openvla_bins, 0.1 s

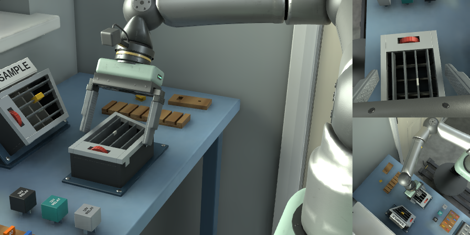R -104 25 978, -22 97 -11, -93 -17 34, 110. Base. Camera 487, 2 -91 -41

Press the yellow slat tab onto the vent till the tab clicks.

128 121 126 128 130 129 255 128 128 128
